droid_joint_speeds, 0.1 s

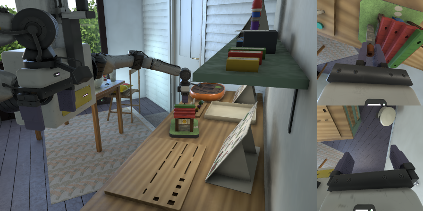R joints 16 119 3 125 124 -89 31, 312 -413 501, 0 0 -100, 0 -100 0, 94. L joints 65 83 -84 71 93 -72 -3, 405 702 175, 0 0 -100, 18 -98 0, 18. Torso joints 557. Base. Camera 664 -821 690, -26 91 -34, 96 27 -2

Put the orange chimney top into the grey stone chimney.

[0.00, 0.00, 0.00, 0.00, 0.00, 0.00, 0.00, 0.00, -0.03, -0.04, -0.01, -0.06, 0.02, 0.04, -0.03, 1.00, 0.000, 0.000, 0.000, 0.00]
